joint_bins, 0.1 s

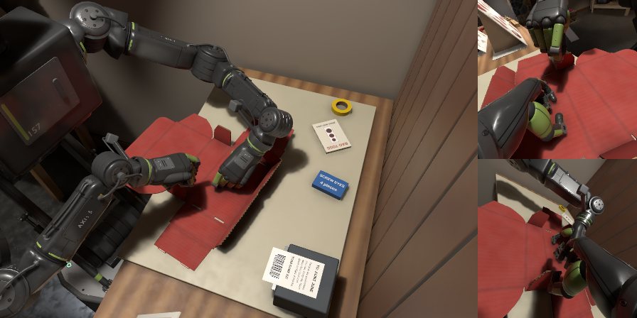R joints 58 21 -72 117 44 -64 28, 383 96 69, 9 18 -98, 47 86 20, 13, tips 17 28 105, 18 68 106, 6 44 70, -10 40 62, -21 40 56. L joints 53 37 -49 74 101 -97 -52, 432 188 12, -42 0 -91, 0 100 0, 14, tips 17 -27 106, 17 -68 108, 6 -44 75, -10 -40 66, -22 -39 60. Torso joints 355. Base. Camera 809 -257 895, -34 47 -81, 84 54 -3

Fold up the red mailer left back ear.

127 124 126 124 125 129 128 17 128 129 127 127 127 127 128 128 127 128 128 127 128 128 128 128 128 128 128 128 128 128 40 128 128 128 128 128 128 128 128 128 128 128 128 128 128 128 128 128 128 128
